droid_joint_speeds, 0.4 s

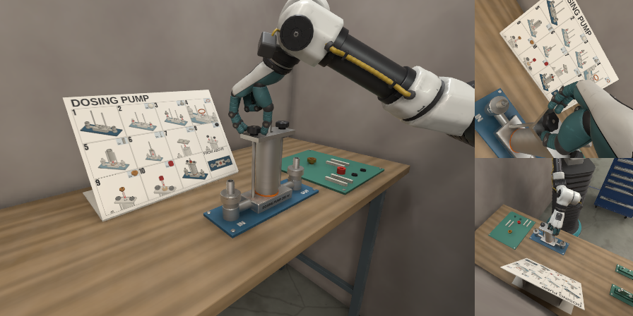R joints 34 4 85 -21 -88 16, 570 -332 1024, -9 -18 -98, 90 -44 0, 37, tips 14 21 124, 23 73 125, 6 73 125, -10 40 66, -21 39 59. Torso joints 443. Base. Camera 542 182 1133, 11 -94 -33, -99 -12 -1

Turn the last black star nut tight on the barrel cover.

[-0.15, 0.49, 0.34, 1.45, 0.08, -1.30, 0.61, 0.003, 0.000, 0.000, 0.000, 0.000, 0.000, 0.000, 0.000, 0.000, 0.000, 0.000, 0.000, 0.000, 0.000, 0.000, 0.000, 0.000, 0.000, 0.000]
